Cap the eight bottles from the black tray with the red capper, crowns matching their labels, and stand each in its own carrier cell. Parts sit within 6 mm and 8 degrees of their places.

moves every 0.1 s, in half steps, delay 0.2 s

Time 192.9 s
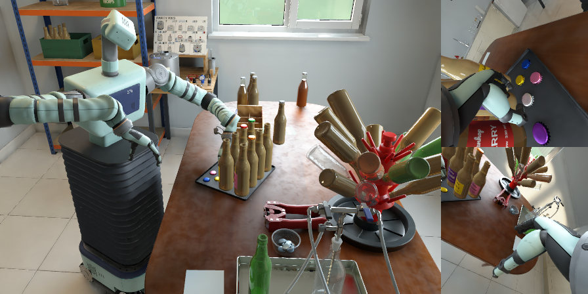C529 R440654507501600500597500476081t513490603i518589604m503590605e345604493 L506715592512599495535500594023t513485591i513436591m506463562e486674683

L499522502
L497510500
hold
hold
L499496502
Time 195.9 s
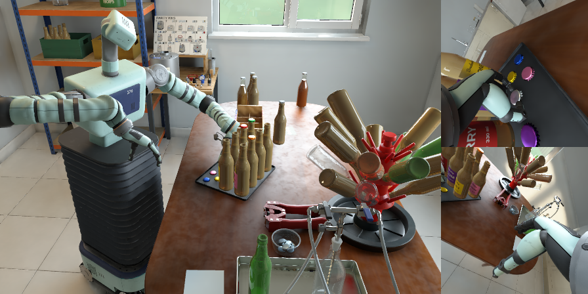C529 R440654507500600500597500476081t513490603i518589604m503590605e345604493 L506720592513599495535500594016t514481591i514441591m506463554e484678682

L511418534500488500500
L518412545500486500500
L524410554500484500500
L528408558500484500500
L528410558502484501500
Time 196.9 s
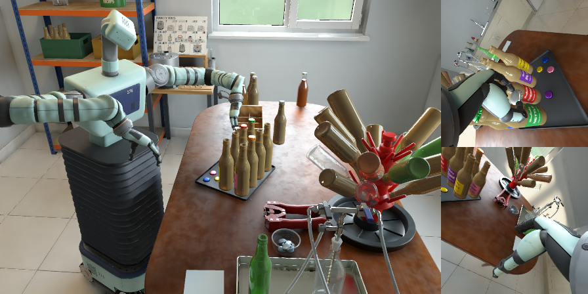C529 R440654507501600500597500476081t513490603i518589604m503590605e345604493 L519676616514599499510500599017t514481591i514442591m506462553e487648703

L542408533500484500500
L549412508500484500500
L555424479500484500500
L547456440500484500500
L533488409501482498500
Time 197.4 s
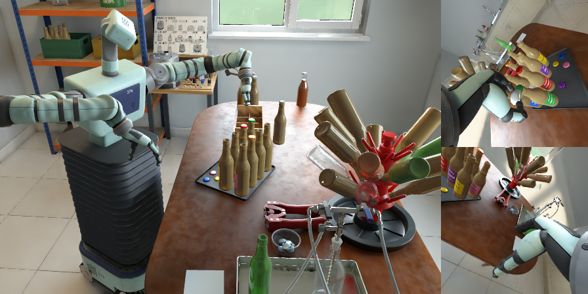C529 R440654508501600500597499476081t513490603i518589604m503590605e345604493 L532652623514599500495500600017t514481591i514442591m506462553e488633704

L522510395501482498500
L513520393500484497500
L509524398500486497500
L507522407500486497500
L507510429498488496500
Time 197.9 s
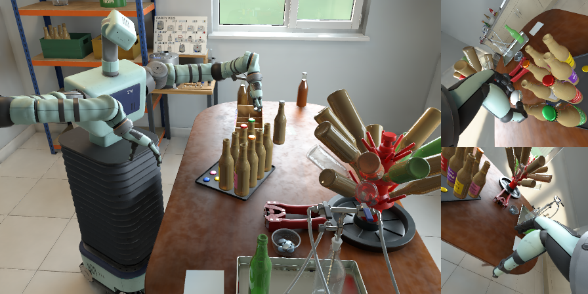C529 R440654507500600500597500476081t513490603i518589604m503590605e345604493 L540652598513599504479499598017t514481591i514442591m506462553e499635682

L507500455
L505496478498498499500
L499498494
hold
hold
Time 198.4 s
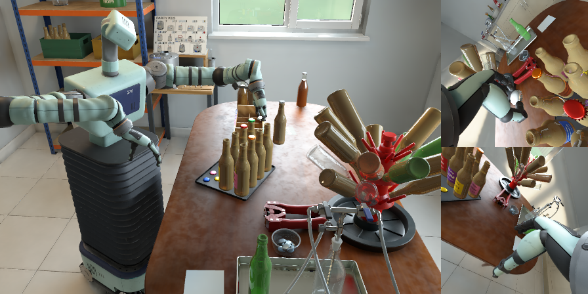C529 R440654507501600500597499476081t513490603i518589604m503590605e345604493 L542653584513599504472500596017t514481591i514442591m506462553e502636667

hold
hold
hold
L496508502
L495520503
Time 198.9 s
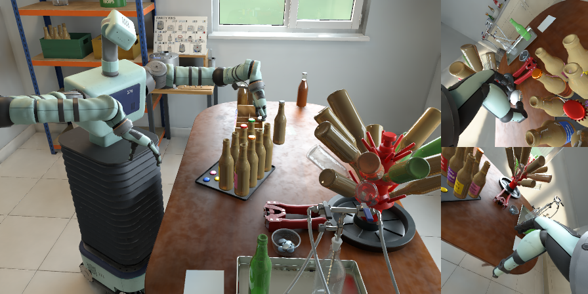C529 R440654507501600500597500476081t513490603i518589604m503590605e345604493 L542654584514599504472500596017t514481591i514442591m506462553e502636667

L496534505
L498544503t499493497
L496542502
L499532502
L499520502
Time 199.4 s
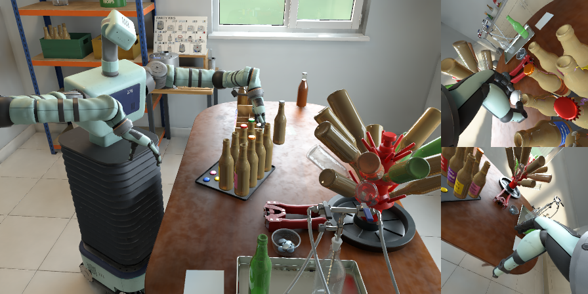C529 R440654507501600500597500476081t513490603i518589604m503590605e345604493 L541663584513599504472500596017t514481591i514441592m506462553e501640668

L499512502
L499504502
L498502503t500495498i501506498
Lt500498500i500502500
L499500502t500501500i500499500
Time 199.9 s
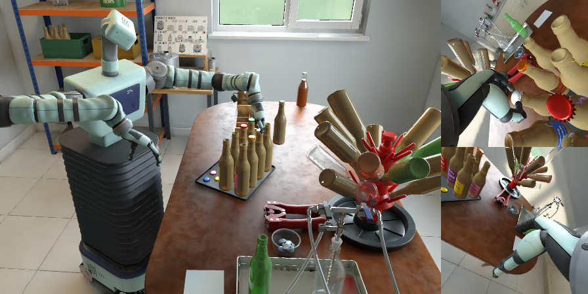C529 R440654507501600500597499476081t513490603i518589604m503590605e345604493 L541667584514599504472500596016t513480590i514442591m506462553e501644669

Lt500502500
Lt500503500i500498500
Lt500503500i500497500
Lt500503500i499496500m500501502
Lm500501505
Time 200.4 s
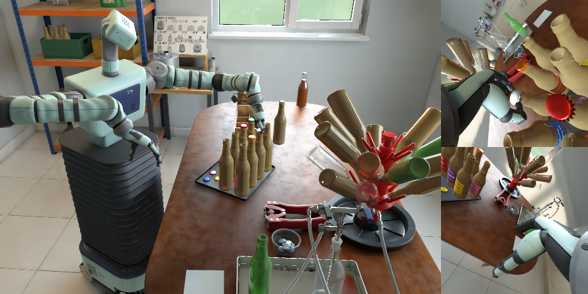C529 R440654507500600500597500476081t513490603i518589604m503590605e345604493 L541667584513599504472500596019t513482590i514440591m506462553e501644669

Lt501501500
Li500499500m500500505
L499496502m500500505
hold
hold
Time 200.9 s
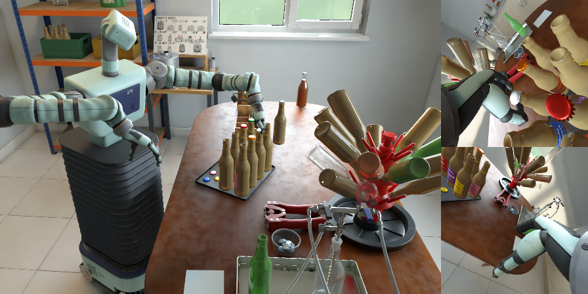C529 R440654507501600500597499476081t513490603i518589604m503590605e345604493 L541667585514599504472500596022t513485590i513437591m506463559e501644669

L499480502
L497462500
L490442497500504500500
L482426491500508500500
L466416481500512500500
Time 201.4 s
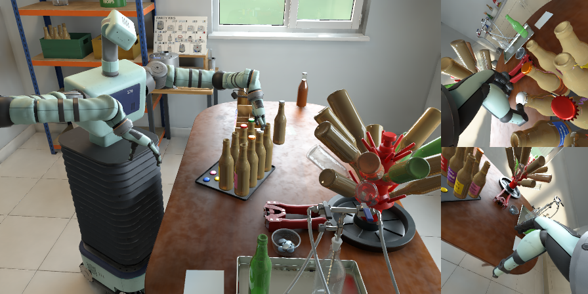C529 R440654507501600500597500476081t513490603i518589604m503590605e345604493 L541662584513599504473500596023t513485590i514436591m506463562e501642669

L451412474500514500500
L438416472500516500500
L427424476500518500500
L419440490500518500500
L415464507500516500500e499488512
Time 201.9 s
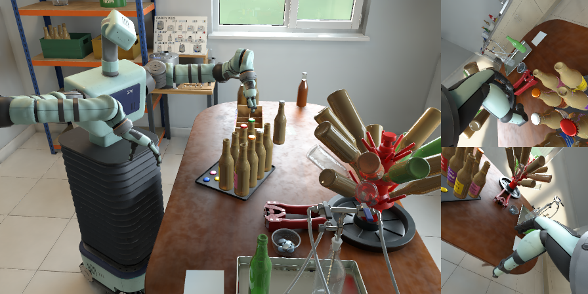C529 R440654507501600500597500476081t513490603i518589604m503590605e345604493 L529640578514599502485500599023t513485590i514436591m506463562e502630663

L431510532499516502500e498518534
L457554555500516503500
L477580561500516503500
L491590557500516503500
L498594552502516501500
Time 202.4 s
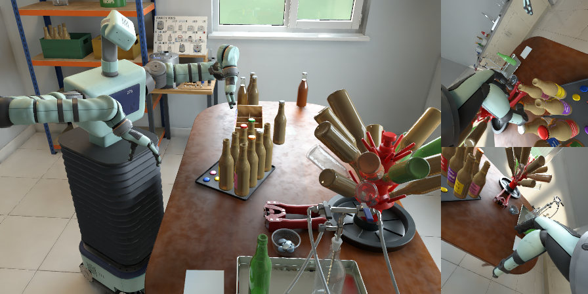C529 R440654507501600500597499476081t513490603i518589604m503590605e345604493 L512642585515599500501500600023t513485590i514436591m506463562e502630671

L501594547500518500500
L503596541500518500500
L504598537502516501500e474566533
L505598532502516501500e473566525
L505598529500516500500e472562519
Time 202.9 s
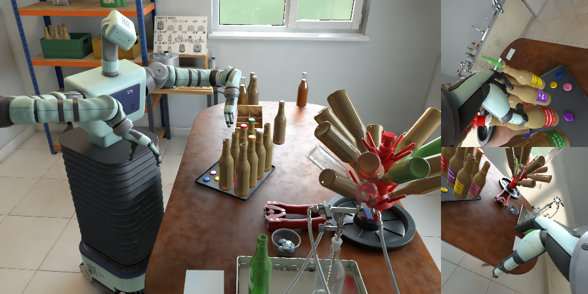C529 R440654507501600500597499476081t513490603i518589604m503590605e345604493 L512668597514599497517500599023t513485590i514436591m506463562e496646687

L504600524500516500500
L502600520500516500500
L502596514501514498500
L501586508501514498500
L499564504501510498500
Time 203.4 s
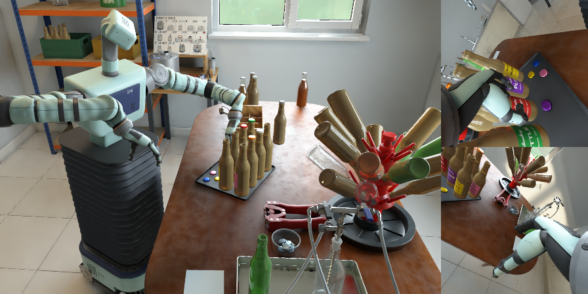C529 R440654507501600500597499476081t513490603i518589604m503590605e345604493 L514697604513599495532501595023t513485590i514436591m506463562e488663692

L498542503500506500500
L499518502
hold
hold
hold
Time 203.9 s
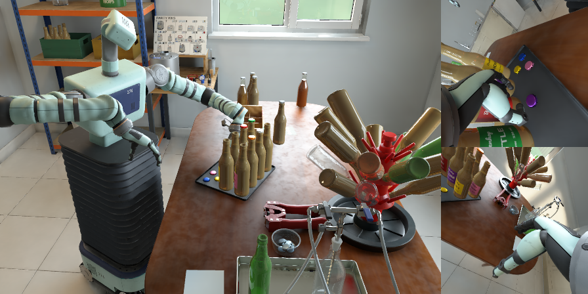C529 R440654507501600500597499476081t513490603i518589604m503590605e345604493 L514710605513599494538500592023t513485590i514436591m506463562e485671691

L499498502
hold
hold
L497496500
hold
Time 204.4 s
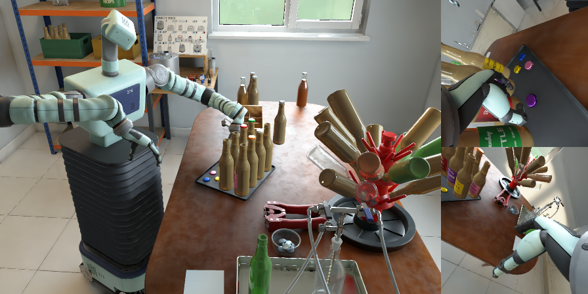C529 R440654507501600500597500476081t513490603i518589604m503590605e345604493 L514710605513599495538500592023t513485590i514436591m506463562e485671691

hold
hold
L499512502
L500530500
L498542499
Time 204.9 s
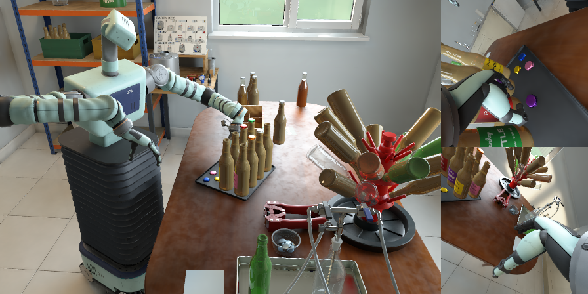C529 R440654507501600500597499476081t513490603i518589604m503590605e345604493 L514711605513599494538500592023t513485590i514436591m506463562e485671691

L498544499
L499534502
L499524502
hold
L497500500
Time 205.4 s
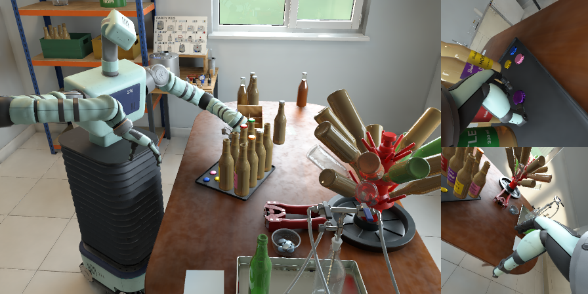C529 R440654507501600500597500476081t513490603i518589604m503590605e345604493 L514722605513599495538500592023t513485590i514436591m506463562e482676689

hold
hold
hold
L500498500
L500500500
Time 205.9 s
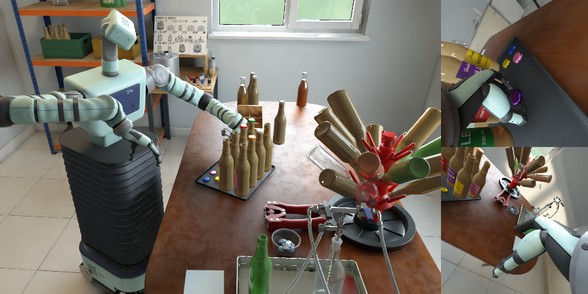C529 R440654507501600500597499476081t513490603i518589604m503590605e345604493 L514723604513599495538500592023t513485590i514436591m506463562e482677689

hold
hold
Lt501496500i501505500
hold
Lt500496500
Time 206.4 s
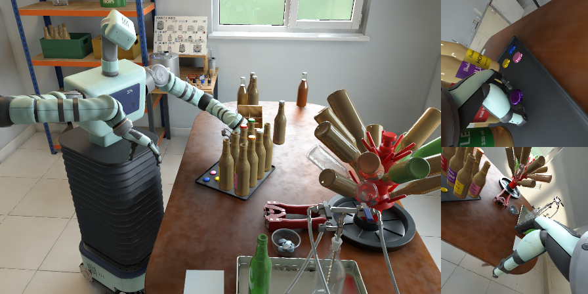C529 R440654507501600500597499476081t513490603i518589604m503590605e345604493 L514723604513599494538500592022t513485590i514437591m506463562e482677689

Lt500497500i500504500
Li500504500
Lt500502500i500500501
L499500502t500499499i500502499
Lt500497499i501504499m500500497
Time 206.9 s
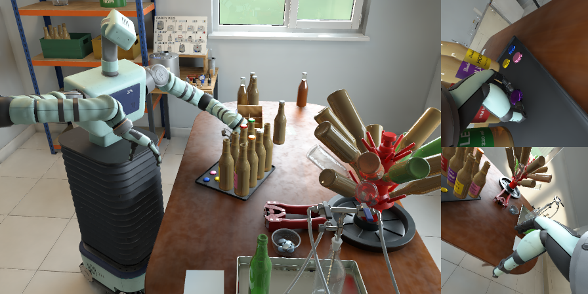C529 R440654507501600500597499476081t513490603i518589604m503590605e345604493 L514723604513599494538500592016t514481591i514442591m506463562e482677689

Lt500498499i500503499
L499500502t500496499i500505499
Lt500496499i501506499m500500497
Lt500495499
Lt500494498i501507498m500500497
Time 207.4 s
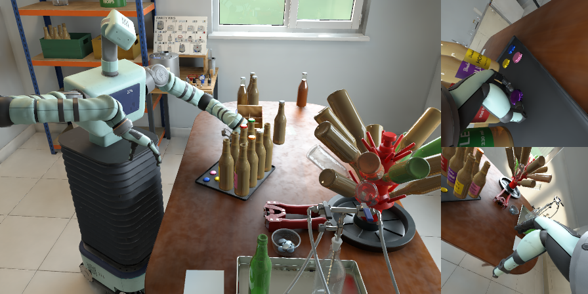C529 R440654507501600500597499476081t513490603i518589604m503590605e345604493 L514723604513599494538500592016t514481590i514442591m506463559e482677689

L499502502
Lm500500498
L499496502
L499488502m500500498
L499474502t500493498i501508497
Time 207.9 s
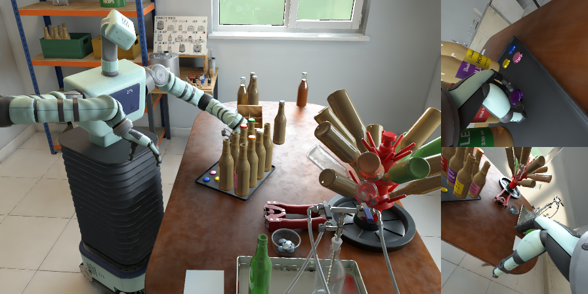C529 R440654507501600500597499476081t513490603i518589604m503590605e345604493 L514723604513599494538500592015t514480591i514442591m506463555e482677689

L497462500
L485452496500494500500m500499499
L470438489500488500500
L457426484500482500500
L449418478500480500500
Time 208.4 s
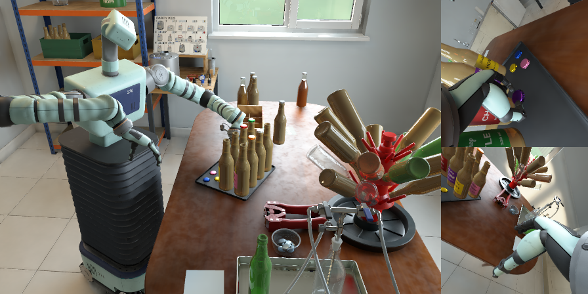C529 R440654507501600500597499476081t513490603i518589604m503590605e345604493 L512714604513599495535500594014t514480591i514444591m506463553e483673691

L447414474500478500500
L451412472499478502500e524468486
L458410472499478502500t501493497e530464475
L467406471499478502500e534454466
L476404469500476500500e538446458
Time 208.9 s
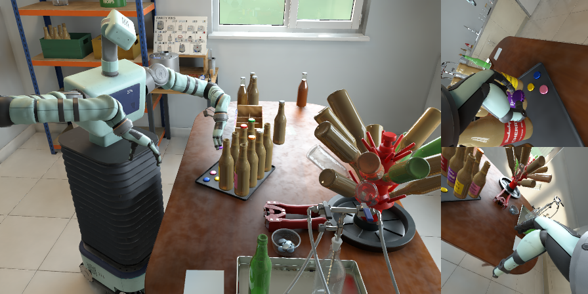C529 R440654507501600500597500476081t513490603i518589604m503590605e345604493 L499691597514599498516500599014t514479591i514444591m506462553e488664692

L488402467500476500500e537440450
L500402467500478503500e532438449
L516404467499478502500e528438448
L535412469499478502500e522442453
L554420471500478500500e516452454
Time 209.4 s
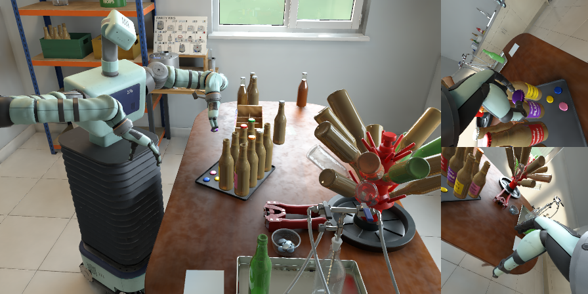C529 R440654507501600500597499476081t513490603i518589604m503590605e345604493 L496665588514599501494499600014t514479591i514444591m506462553e498648680

L567440474498478499500
L575470480498478499500
L564496487500482500500
L538516494500488500500
L516522500500494497500
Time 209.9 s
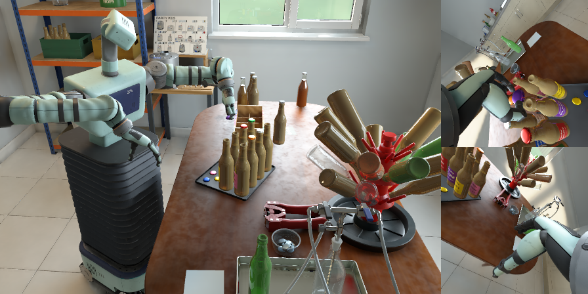C529 R440654507501600500597499476081t513490603i518589604m503590605e345604493 L513650580513599504473499596014t514479591i514444591m506462553e502636669

hold
hold
L499498502
hold
hold
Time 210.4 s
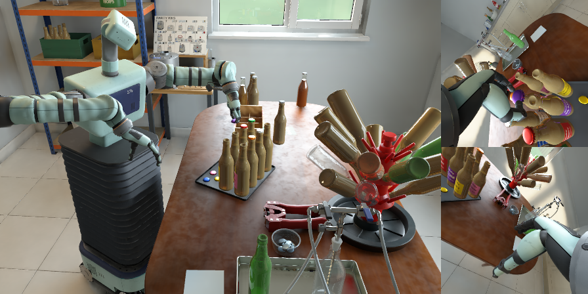C529 R440654507501600500597499476081t513490603i518589604m503590605e345604493 L516653580513599505470499595014t514479591i514444591m506462553e502638668

hold
hold
hold
L500514503
L500532503
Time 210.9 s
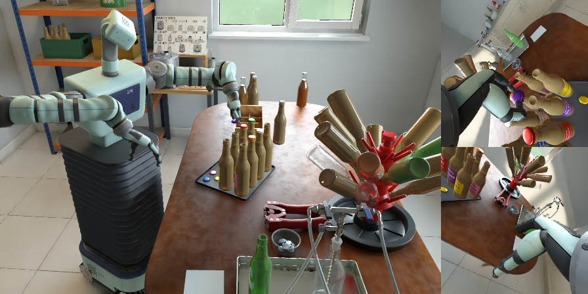C529 R440654507501600500597500476081t513490603i518589604m503590605e345604493 L516654580513599505470500595014t514479591i514444591m506462553e502638668

L500546503
L500550503
L499538502
L499520502
L499508502
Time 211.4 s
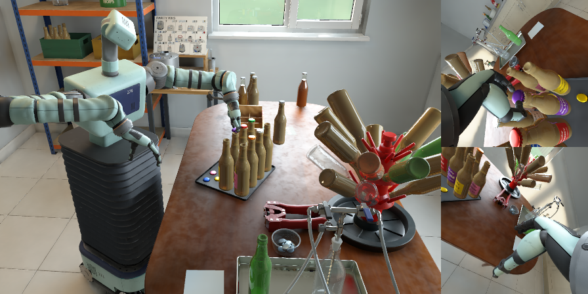C529 R440654507501600500597500476081t513490603i518589604m503590605e345604493 L517664580513599505470499595014t514479591i514444591m506462553e501644669

Lt500495498i501506499
L499502502t500498499i500502500
Lt500501500i500500501
Lt500502500i500499500
Lt500503500i500498500
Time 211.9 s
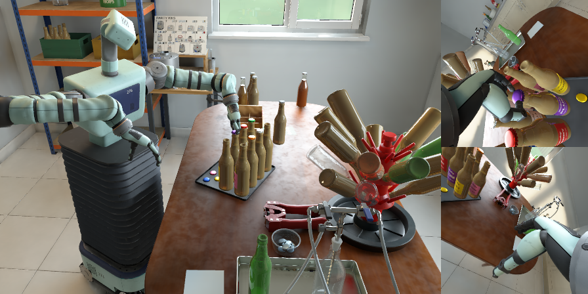C529 R440654507501600500597499476081t513490603i518589604m503590605e345604493 L517666580514599504470500595014t514479591i514443591m506462553e500646670

Lt500503500i500497500
Lt499504500i499494500m500501502
Lm500501505
hold
L499496502m500500505
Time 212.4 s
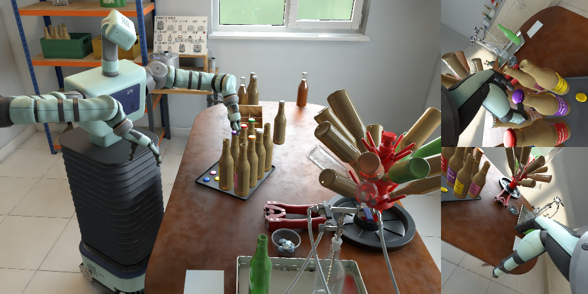C529 R440654507501600500597499476081t513490603i518589604m503590605e345604493 L517667580513599505470500595021t514484591i514438591m506463554e500646670

Lm500500505
L499496502
hold
hold
L499480502
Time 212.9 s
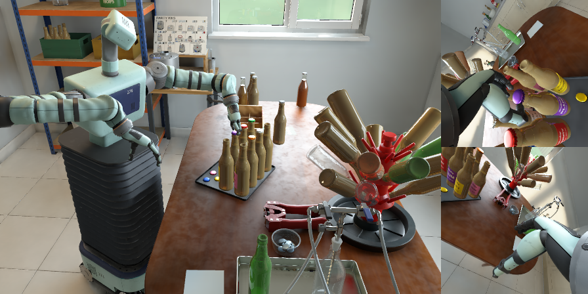C529 R440654507501600500597500476081t513490603i518589604m503590605e345604493 L517666580513599505470500595023t513485591i513436591m506463562e500646670

L496464505
L486452514499502502500
L473450525498504503500
L449472536499506504500e496488530
L429504541501506506500e492504539
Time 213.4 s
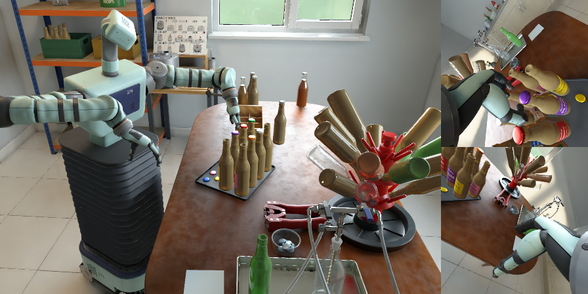C529 R440654507501600500597500476081t513490603i518589604m503590605e345604493 L515659582513599504471500596023t513485591i513436591m506463562e501642671

L428540527499506507500
L435566508499508507500
L447580494499508507500
L454586487498508506500
L461588482498508506500
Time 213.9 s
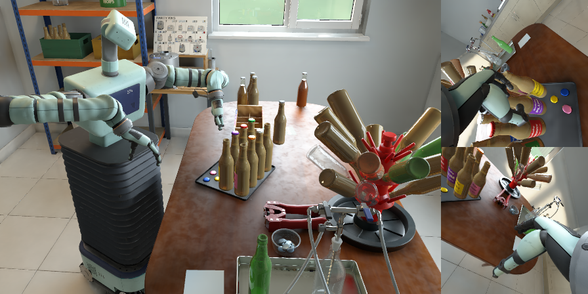C529 R440654507501600500597499476081t513490603i518589604m503590605e345604493 L498667588508600502477500597023t513485591i513436591m506463562e499644679

L466590478498508506500e481576482
L470590476499508504500e475578480
L475590477499508504500
L480586480499506504500
L485580483499506504500
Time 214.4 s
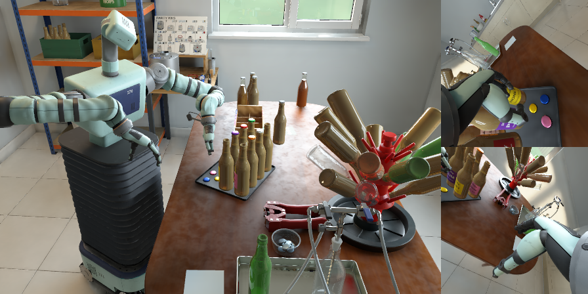C529 R440654507501600500597499476081t513490603i518589604m503590605e345604493 L489693582503600501484500599023t513485591i513436591m506463562e494663676

L490560490498504503500
L495538496499502502500
L499516502499502502500
L499502502
hold
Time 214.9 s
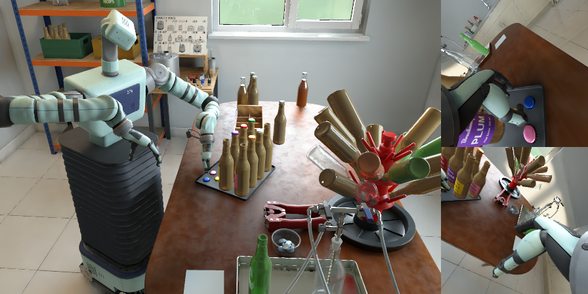C529 R440654507501600500597499476081t513490603i518589604m503590605e345604493 L486710578500600500488500599023t513485591i513436591m506463562e488675674

hold
hold
hold
hold
L500512500
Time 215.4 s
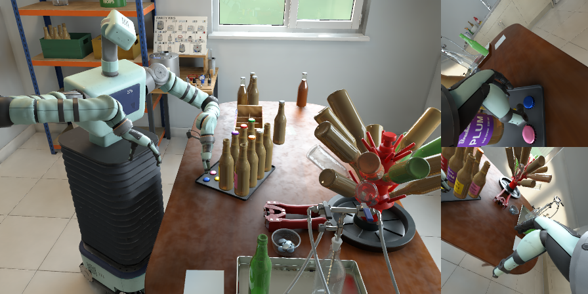C529 R440654507501600500597499476081t513490603i518589604m503590605e345604493 L486710578499600500489500599023t513485591i513436591m506463562e488675674

L501530498
L500542500
L500546500
L500536500
L499524502
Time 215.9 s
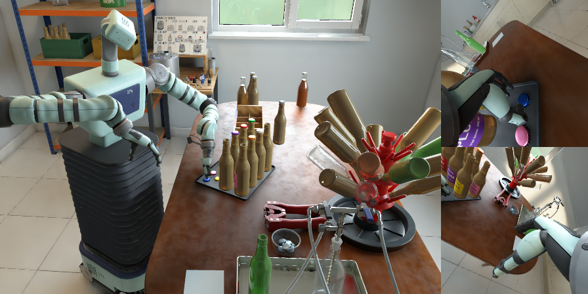C529 R440654507501600500597499476081t513490603i518589604m503590605e345604493 L486718578499600500489500599023t513485591i513436591m506463562e486678674

hold
L499500502
hold
hold
hold
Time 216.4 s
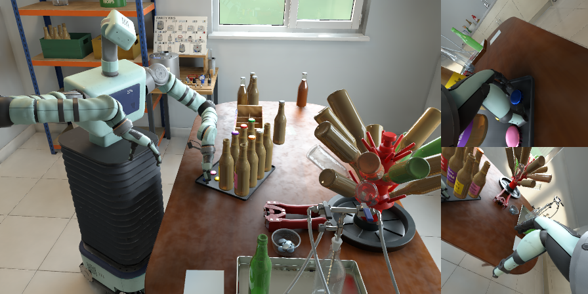C529 R440654507501600500597499476081t513490603i518589604m503590605e345604493 L486723578499600500489500599023t513485591i513436591m506463562e483681674

L499498502
L499500502
hold
hold
Lt501497500i500502501
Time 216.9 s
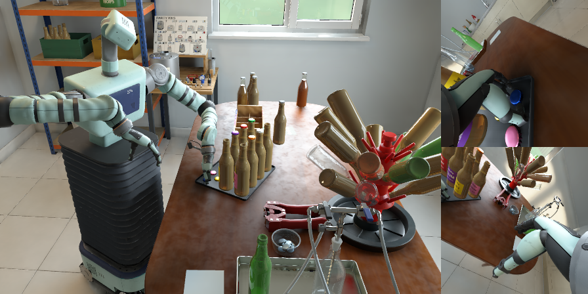C529 R440654507501600500597499476081t513490603i518589604m503590605e345604493 L486723578499600500489500599023t513485591i513436591m506463562e483681674

Lt501494500i500505501
L499500502
Li501505500
Li500505500
Lt500503500i500501500
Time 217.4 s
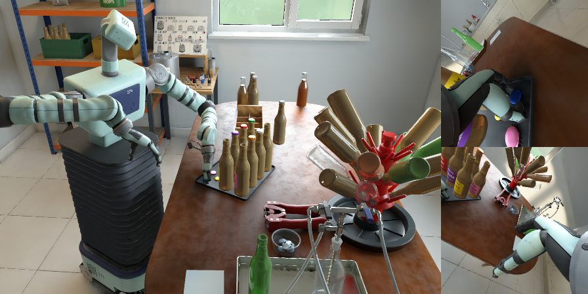C529 R440654507501600500597499476081t513490603i518589604m503590605e345604493 L486723577499600500489500599016t514480591i514440592m506463562e483681674

L500502503t500500499i500502499
Lt500496498i501504498m500500497
Lt500494498i501505498
hold
Lt501493498i501507498m500500497
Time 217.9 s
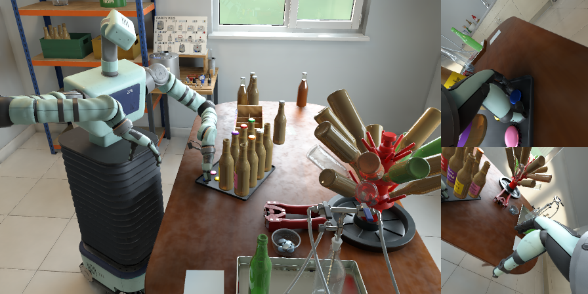C529 R440654507501600500597499476081t513490603i518589604m503590605e345604493 L486723578499600500489500599016t514481590i514442591m506463560e483681674

L499502502
Lt501494498m500500497
hold
Lm500500498
L499500502
